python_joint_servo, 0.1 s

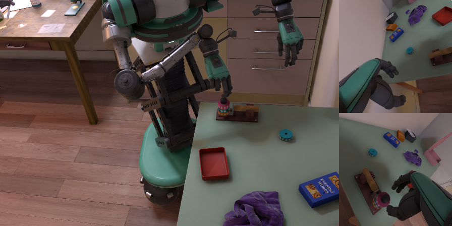R joints 65 16 -70 121 25 -113 82, 408 39 126, 1 1 -100, 100 -8 1, 40, tips 15 19 124, 24 74 125, 6 74 125, -10 41 66, -22 39 59. L joints 60 97 -49 133 77 -56 30, 426 300 180, 1 1 -100, -97 23 0, 54, tips 15 -12 124, 24 -81 126, 6 -81 125, -10 -41 66, -21 -39 60. Torso joints 235. Base. Camera 1335 -498 993, -70 24 -67, 41 91 -10
right.servo_j([1.127, 0.284, -1.224, 2.108, 0.436, -1.970, 1.438])
right.gripper.move(0.040)
right.move_thumb(0.015, 0.019, 0.124)
right.move_index(0.024, 0.074, 0.125)
right.move_middle(0.006, 0.074, 0.125)
right.move_ring(-0.010, 0.041, 0.066)
right.move_little(-0.022, 0.039, 0.059)
left.servo_j([1.043, 1.697, -0.859, 2.327, 1.345, -0.979, 0.524])
left.gripper.move(0.054)
left.move_thumb(0.015, -0.012, 0.124)
left.move_index(0.024, -0.081, 0.126)
left.move_middle(0.006, -0.081, 0.125)
left.move_ring(-0.010, -0.041, 0.066)
left.move_little(-0.021, -0.039, 0.060)
torso.move(0.235)
base.move(0.000, 0.000, 0.000)

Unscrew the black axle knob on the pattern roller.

right.servo_j([1.227, 0.257, -1.311, 2.053, 0.522, -2.008, 1.644])
right.move_thumb(0.015, 0.018, 0.125)
right.move_little(-0.021, 0.039, 0.059)
left.servo_j([1.042, 1.697, -0.860, 2.326, 1.345, -0.977, 0.523])
left.move_ring(-0.009, -0.041, 0.066)
